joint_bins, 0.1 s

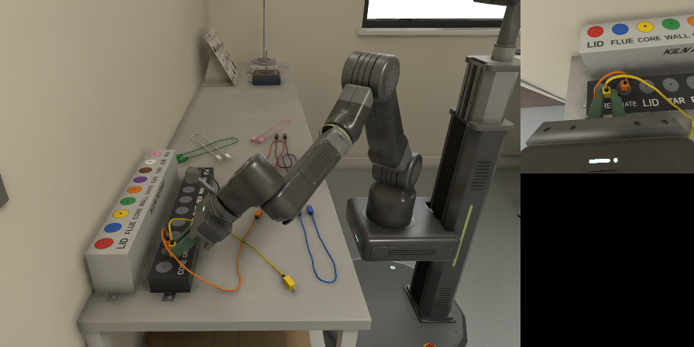R joints -49 47 64 -48 47 76, 654 437 77, 71 0 -70, 0 -100 0, 13. Torso joints 253. Base. Camera 494 1053 567, -1 -89 -46, -100 1 0

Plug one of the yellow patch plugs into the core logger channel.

128 130 124 129 129 126 0 128 128 128 128
